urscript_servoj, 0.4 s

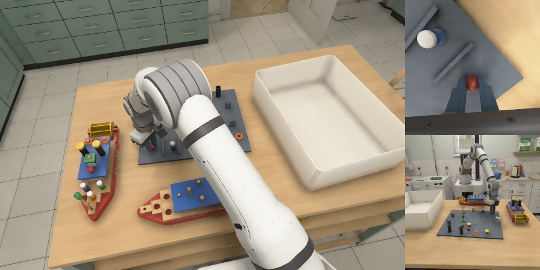R joints -26 55 83 1 42 159, 624 276 28, 0 1 -100, -72 69 1, 18. Torso joints 568. Base. Camera 49 156 796, 60 -8 -79, -18 -98 -5
servoj([-0.4523, 0.9542, 1.4425, 0.0093, 0.7417, 2.7789])
rq_move(214)
set_torso([0.568])
set_base([0.000, 0.000, 0.0000])

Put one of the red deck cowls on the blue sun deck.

servoj([-0.4326, 0.7979, 1.6372, 0.0062, 0.7104, 2.8006])
rq_move(255)
